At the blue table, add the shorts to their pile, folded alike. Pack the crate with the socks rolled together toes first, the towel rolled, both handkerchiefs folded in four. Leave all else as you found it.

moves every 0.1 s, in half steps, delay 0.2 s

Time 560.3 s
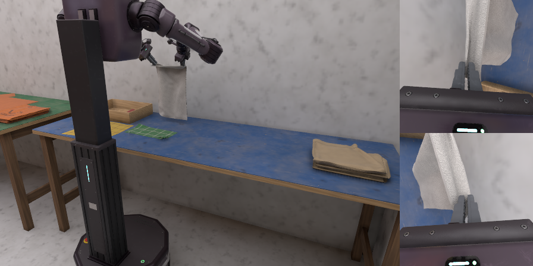C521 R472544686496569572542435564004e513519575 L427543705557571541471564429005e326528652

R506450487512496489500 L497448495516502493500
R506464489509498492500 L495464496512500495500
R505482494505500494500 L496484499
L496494502
L495500503502500501500
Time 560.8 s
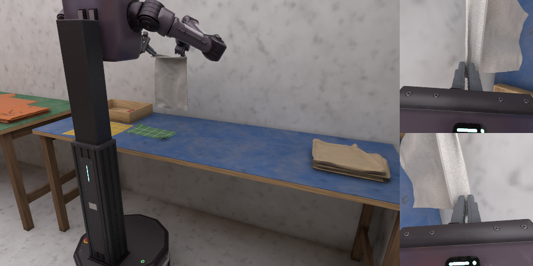C521 R473531684498560580535426557004e516516571 L427532703562562548474574438005e323527652

hold
hold
hold
hold
hold
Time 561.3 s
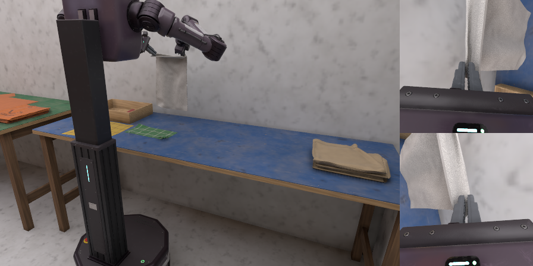C521 R473531684498560580535426557004e516516571 L427532703562562548473574439005e322527652

hold
hold
hold
hold
hold
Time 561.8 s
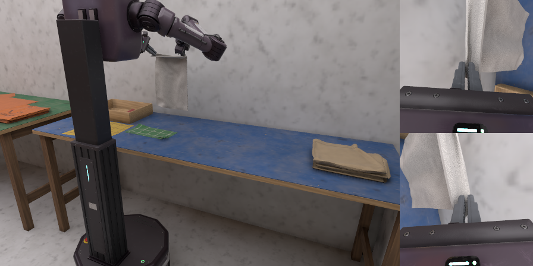C521 R473531684498560580535426557004e516516571 L427532703562562548473574439005e322527652

hold
hold
hold
hold
hold
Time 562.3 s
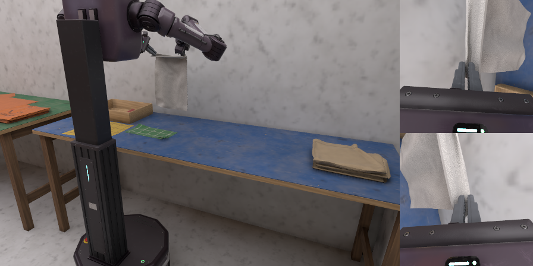C521 R473531684498560580535426557004e516516571 L427532703562562548473574439005e322527652

hold
hold
hold
hold
hold
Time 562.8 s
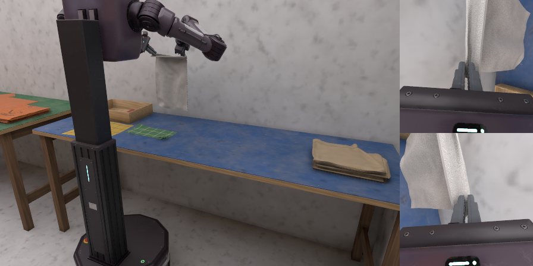C521 R473531684498560580535426557004e516516571 L427532703562562548473574439005e322527652

hold
hold
hold
hold
hold
